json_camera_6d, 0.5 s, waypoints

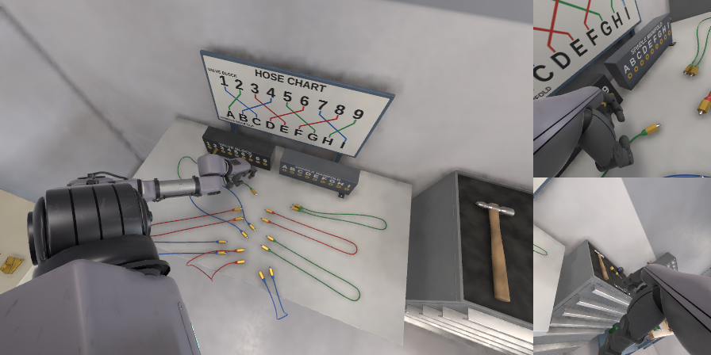R 364 477 427, 50 33 80, 67 -73 -11, 96, tips 15 -12 123, 26 105 124, 5 106 125, -16 106 122, -40 102 103. L -89 12 937, 8 54 84, -72 61 -32, 13, tips 16 -27 109, 23 -66 110, 5 -44 75, -11 -40 66, -27 -38 60. Base. Head 62 62. Camera 896, 0 -47 -88
{"right": {"position": [0.364, 0.477, 0.427], "rotation": [-0.551, -0.596, 0.584, 0.671, -0.732, -0.115], "gripper": 0.096, "thumb": [0.015, -0.012, 0.123], "index": [0.026, 0.105, 0.124], "middle": [0.005, 0.106, 0.125], "ring": [-0.016, 0.106, 0.122], "little": [-0.040, 0.102, 0.103]}, "left": {"position": [-0.089, 0.012, 0.937], "rotation": [0.687, 0.577, -0.442, -0.722, 0.612, -0.323], "gripper": 0.013, "thumb": [0.016, -0.027, 0.109], "index": [0.023, -0.066, 0.110], "middle": [0.005, -0.044, 0.075], "ring": [-0.011, -0.040, 0.066], "little": [-0.027, -0.038, 0.060]}, "base": [0.000, 0.000, 0.000], "head": [1.078, 1.083]}

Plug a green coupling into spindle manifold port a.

{"right": {"position": [0.364, 0.477, 0.426], "rotation": [-0.550, -0.597, 0.584, 0.672, -0.732, -0.115], "gripper": 0.096, "thumb": [0.015, -0.012, 0.123], "index": [0.026, 0.105, 0.124], "middle": [0.005, 0.106, 0.125], "ring": [-0.016, 0.106, 0.122], "little": [-0.040, 0.102, 0.103]}, "left": {"position": [-0.083, 0.014, 0.955], "rotation": [0.661, 0.597, -0.453, -0.746, 0.590, -0.311], "gripper": 0.013, "thumb": [0.016, -0.028, 0.109], "index": [0.023, -0.066, 0.110], "middle": [0.005, -0.044, 0.075], "ring": [-0.011, -0.040, 0.066], "little": [-0.027, -0.038, 0.059]}, "base": [0.000, 0.000, 0.000], "head": [1.078, 1.083]}
